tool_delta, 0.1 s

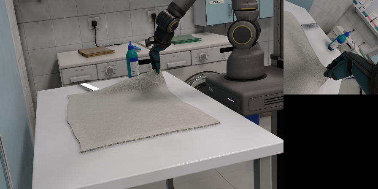R 26 301 1358, -1 100 0, -36 0 93, 0, tips 12 30 105, 18 43 106, 3 44 106. Camera 374, -3 28 96, 99 10 0

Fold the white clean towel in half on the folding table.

R497456449501500502499t505534482i498477488m501488493
